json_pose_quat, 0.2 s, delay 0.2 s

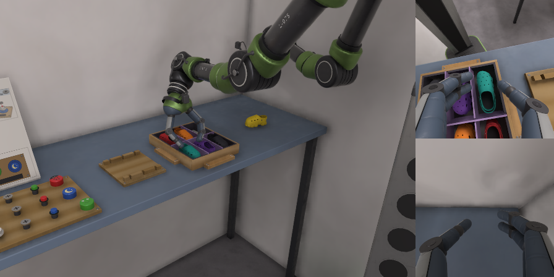R 619 -464 132, 61 -27 -74, -28 -95 12, 45, tips 0 -32 145, 12 30 147, -12 31 147. L 506 53 71, -54 21 -81, 55 82 -15, 44, tips 0 31 146, 12 -29 146, -12 -30 146. Base. Camera -73 990 594, 44 -79 -42, -87 -50 4
{"right": {"position": [0.619, -0.464, 0.132], "rotation": [0.105, 0.926, -0.114, 0.343], "gripper": 0.045, "thumb": [0.000, -0.032, 0.145], "index": [0.012, 0.030, 0.147], "middle": [-0.012, 0.031, 0.147]}, "left": {"position": [0.506, 0.053, 0.071], "rotation": [0.306, -0.296, -0.905, -0.017], "gripper": 0.044, "thumb": [0.000, 0.031, 0.146], "index": [0.012, -0.029, 0.146], "middle": [-0.012, -0.030, 0.146]}, "base": [0.000, 0.000, 0.000]}

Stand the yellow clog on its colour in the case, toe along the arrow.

{"left": {"position": [0.506, 0.053, 0.073], "rotation": [0.307, -0.296, -0.904, -0.016], "gripper": 0.046, "thumb": [0.000, 0.032, 0.146], "index": [0.012, -0.031, 0.146], "middle": [-0.012, -0.031, 0.146]}}
